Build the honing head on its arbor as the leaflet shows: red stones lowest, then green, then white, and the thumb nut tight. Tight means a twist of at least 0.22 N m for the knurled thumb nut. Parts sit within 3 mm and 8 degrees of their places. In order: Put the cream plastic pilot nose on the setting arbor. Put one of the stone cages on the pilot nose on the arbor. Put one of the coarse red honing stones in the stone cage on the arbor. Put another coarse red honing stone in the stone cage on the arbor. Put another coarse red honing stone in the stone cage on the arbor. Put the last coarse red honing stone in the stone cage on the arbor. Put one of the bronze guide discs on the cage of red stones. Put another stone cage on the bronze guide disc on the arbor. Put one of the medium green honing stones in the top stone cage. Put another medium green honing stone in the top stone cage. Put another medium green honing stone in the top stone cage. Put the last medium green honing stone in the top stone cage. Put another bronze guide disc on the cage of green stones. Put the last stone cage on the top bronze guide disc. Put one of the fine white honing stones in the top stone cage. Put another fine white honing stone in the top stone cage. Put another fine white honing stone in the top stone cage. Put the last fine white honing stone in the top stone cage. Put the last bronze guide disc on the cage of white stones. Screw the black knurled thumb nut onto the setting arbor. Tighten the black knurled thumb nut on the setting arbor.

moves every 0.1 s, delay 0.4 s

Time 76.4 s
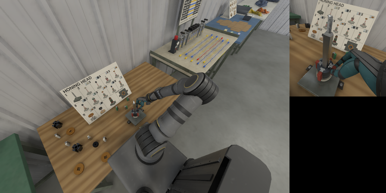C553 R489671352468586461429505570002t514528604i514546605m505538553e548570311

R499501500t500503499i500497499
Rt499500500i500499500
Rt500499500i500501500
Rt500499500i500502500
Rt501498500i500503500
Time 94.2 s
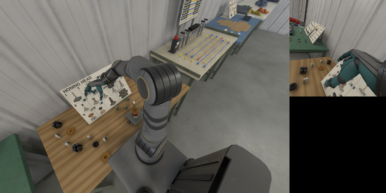C553 R430616334470587461405475518046t512499605i512579606m505536562e507548293

R473561464498502494500e449519477
R478572467498500493500
R480576468498499493500
R481576469498499494500
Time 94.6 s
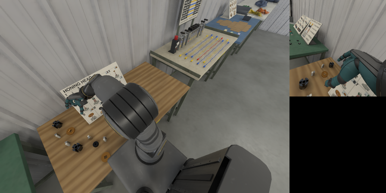C553 R411621316471588462407483532046t512499605i513579606m505536562e494548276

R481575469498499494500
R483571470498499495500
R485564473499499495500e466548479
R490549479e477540482
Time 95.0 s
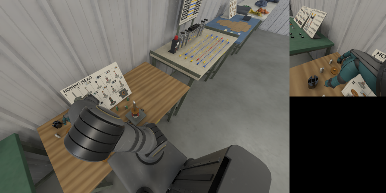C553 R402643304478589460406491533046t512499605i512579606m505536562e475557268

R494533486e486528486
R498516493500500500500
R499506498
hold
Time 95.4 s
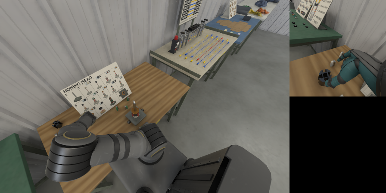C553 R396668293485589457405499531046t512499605i512579606m505536562e459572261

R500500501
hold
hold
hold
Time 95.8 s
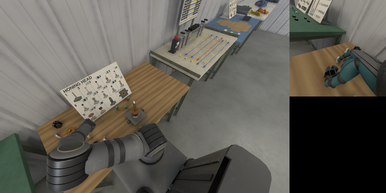C553 R394676289486589457405500531046t512499605i512579606m505536562e456580258

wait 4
R501499501
hold
hold
R501509501t500504500i500496500
R501517501e492518496
R501521501t500504500e491523493
R501517501t500504500i500497500e493521492
R501510501t500504500i500496500e496514495
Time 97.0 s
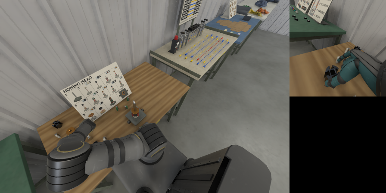C553 R394676289486589457405500531046t512499605i512579606m505536562e456580257

Rt500504500e498507497
Rt500503500i500496500
Rt500503500i500496500
Rt500503500i500496500
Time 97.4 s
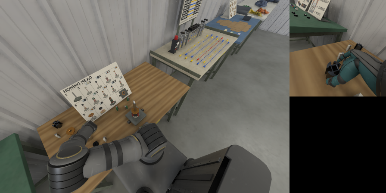C553 R395683289486589457405500531039t513504605i513574606m505536562e453586256

Rt500503500i500496500
Rt500504500i500495500
Rt500504500i500500499
Rt501500500i500499500
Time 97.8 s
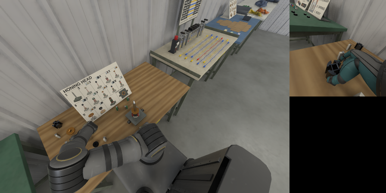C553 R395683289486589457405500531032t512508605i513569606m505536562e453588255

Rt501508499i501491499m500500499
Rt501516498i502482498m500500497
Rt501522496i502477495
Rm500500497
Rt502523495i503477494m500500497
Ri503477495
Rm500500497
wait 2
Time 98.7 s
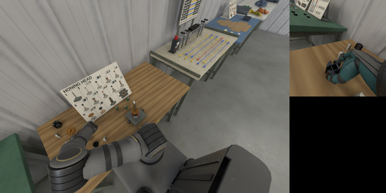C553 R395683289486589457405500531027t512511604i512566605m505536559e453588255

R500492501m500500498
R501483502
R505466504
R512451508499499500500m500501498
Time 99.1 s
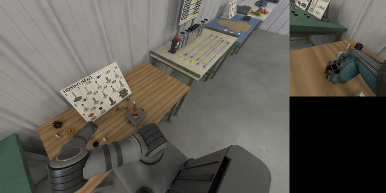C553 R395683289486589457405500531027t512512604i513566605m505536556e453588255

R520437514499498500500
R527429519499497500500e536448512
R532425522500496500500
R535424523500496500500
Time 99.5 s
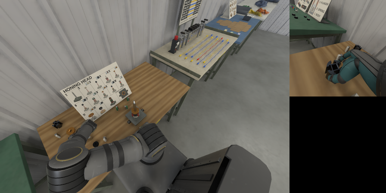C553 R396677290486589457405500531027t512512604i513566605m506536554e455584255

R537426525500496499500
R540430526499496499500e546469510
R546443531499495499500e534479509
R553458536499494499500e521487511
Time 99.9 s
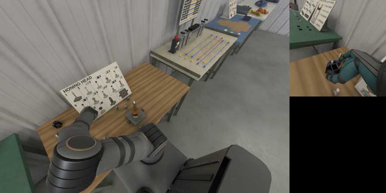C553 R404653296487589457404499528027t512512604i513566605m505537553e466567257

R562476541500493499500e513489522
R568489545500492500500e511488534
R572496548500492500500e516486545
R573499549500492500500e526485553
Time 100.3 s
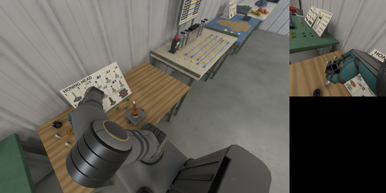C553 R418630305489589456403500523027t512512604i513566605m505537553e482555261

R571498547500492499500e544487556
R569497545500492499500
R568495545500492499500
R569495547501492500500
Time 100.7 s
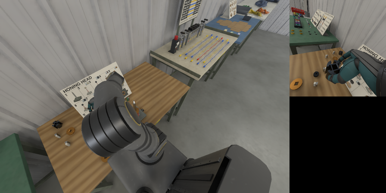C553 R442626320493589455401499515027t512512604i513566605m505537553e487551270

R564499544501493500500
R554504537501494499500
R537509525
R521510515
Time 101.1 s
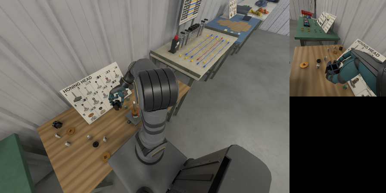C553 R465625335497589454400500505027t512512604i513566605m505537553e507547290

R509508507500499499500
hold
R500500501
hold
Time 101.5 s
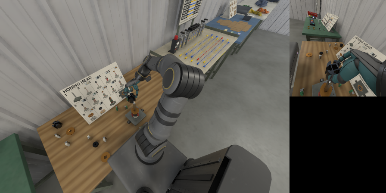C553 R483627346500589454400500499027t512512604i513566605m505537553e526553302

hold
hold
hold
hold
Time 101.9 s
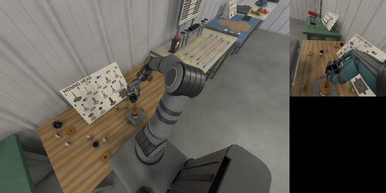C553 R484629347501589454400500498027t512512604i513566605m505537553e528555304

hold
hold
hold
R499499500
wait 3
R499503501
R499507501499500501500
R499515501
R500520501
R500522500499500500500
R500520500
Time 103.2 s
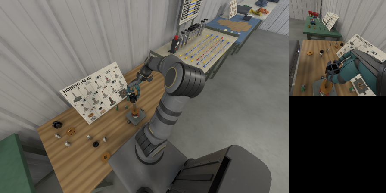C553 R484629347501589454400500498027t512512604i513566605m505537553e528554304

R500519501
R499521501
R500530501
R500540500
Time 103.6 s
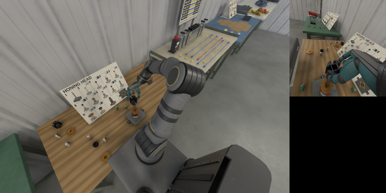C553 R484635347500588453400499498027t512512604i513566605m505537553e531557308

R500545500
R499542500
R499531500
R500519501
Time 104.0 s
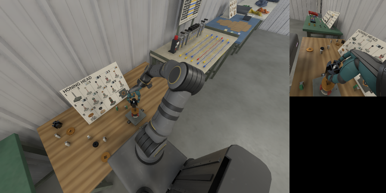C553 R484643347500588453400499498027t512512604i513566605m505537553e533560312

R500509501
R500503501
hold
hold
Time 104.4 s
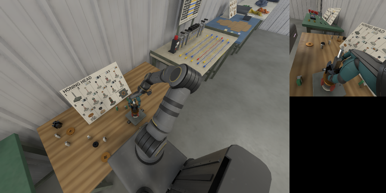C553 R484658347500588453400499498027t512512604i512566605m505537553e536568319

R499500500t501517497i502482497
Rt500506500i501494500
Rt500499500i500501500
R500499500t500499500i500501500
Rt500499500i500502500
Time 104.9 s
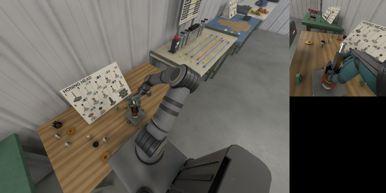C553 R484661347500588453400499498028t512512604i513566605m505537553e537569320

Rt500498500i500502500
Rt500494500i500505500m500500502
Rt500491500i500510500m500499505
Ri500508500m500500505
Ri500504500m500500505
R499499501t500503500i500498500m500500506
R499496503t500510500i500492500
R499490506t500512500i500490500
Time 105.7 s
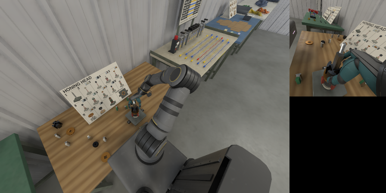C553 R484661347500588453400499498038t512505605i512573606m505537554e537569320

R499480514501501500500t500511500i500490500
R498469522503503499500t500509500i500490500
R494459530508507497500t501498500i501500500
R489453535514513494500t501507499i501490498m500500498
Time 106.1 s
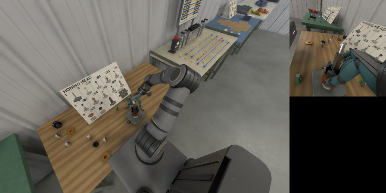C553 R484660347500588453400499498039t512504605i512575606m505537561e537569320

R484450536520519489500t501500500i500496500m499500500
R480449536525524485500t500504500
R476454535526527480500t500502500i500499500m500500501
R474461536525528478500t500512498i501489497m500500499
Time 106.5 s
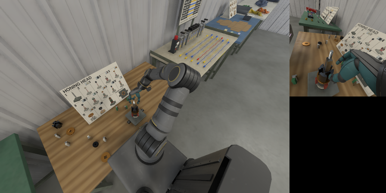C553 R483651354500590456400501502023t512515605i513564606m505537562e534565318

R472472537523528476500t500501500i500498500m501500500
R470483537522528476500t499500500i500502500
R471493532523527478500t500496501i499506501m500500501
R473502526524525481500
